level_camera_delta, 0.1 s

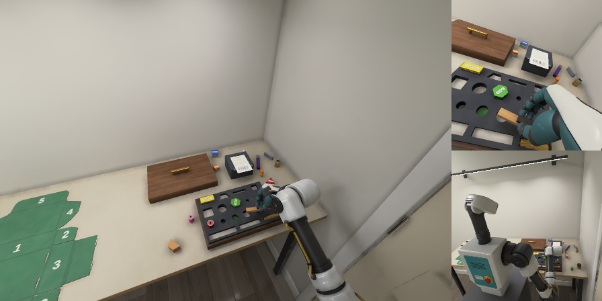R 133 614 413, -30 95 -9, -14 5 99, 8, tips 15 36 124, 24 59 125, 6 60 125, -10 42 56, -22 42 51. Base. Camera 706, 0 63 77, 100 0 0

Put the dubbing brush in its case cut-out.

R480505472499483504492t501512496i499494498m500494498r500500500l500500500 B500500500
